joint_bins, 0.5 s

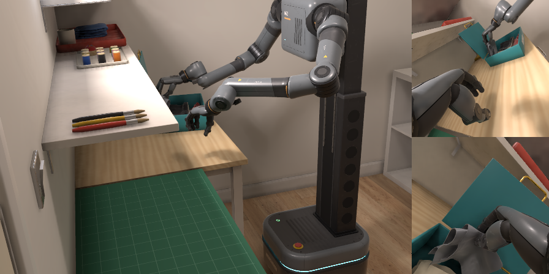R joints 7 41 -24 88 -19 -28 68, 656 -342 926, 49 -6 -87, 86 -10 49, 0, tips 16 38 124, 24 53 125, 6 54 127, -13 48 121. L joints 28 52 -43 100 81 -38 -31, 582 125 918, 12 -23 -97, -48 84 -26, 40, tips 17 -18 124, 26 -75 125, 6 -75 124, -15 -76 121. Torso joints 756. Base. Camera 979 1785 1581, -22 -90 -38, -96 27 -6

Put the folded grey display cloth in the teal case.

121 129 127 134 129 126 127 2 128 128 128 128 128 128 128 128 128 128 128 128 128 128 128 128 128 128 128 107 128 128 128 128 128 128 128 128 128 128 128 128 128 128 128 128
